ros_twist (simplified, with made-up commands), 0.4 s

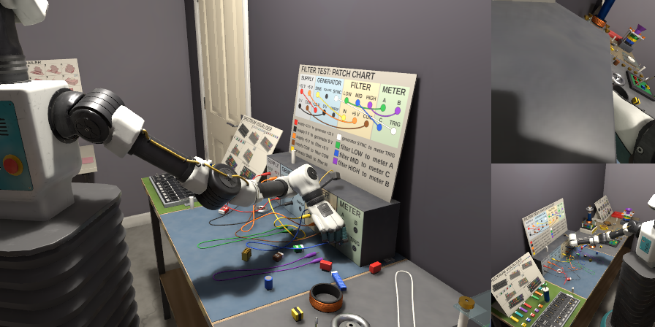R 282 -737 38, 12 -17 -98, -83 -56 0, 0, tips 15 36 105, 19 56 108, 7 45 62, -10 43 56, -22 43 50. Base. Camera -744 -666 637, 93 18 -32, 18 -98 -3

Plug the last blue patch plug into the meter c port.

twist: {linear: {x: 0.000, y: -0.003, z: 0.003}, angular: {x: 0.00, y: 0.00, z: 0.00}}
gripper: {position: 0.001}
thumb: {thumb_x: 0.000, thumb_y: 0.000, thumb_z: 0.000}
index: {index_x: 0.000, index_y: 0.000, index_z: 0.000}
middle: {middle_x: 0.000, middle_y: 0.000, middle_z: 0.000}
ring: {ring_x: 0.000, ring_y: 0.000, ring_z: 0.000}
little: {little_x: 0.000, little_y: 0.000, little_z: 0.000}
cmd_vel: {linear: {x: 0.000, y: 0.000}, angular: {z: 0.000}}
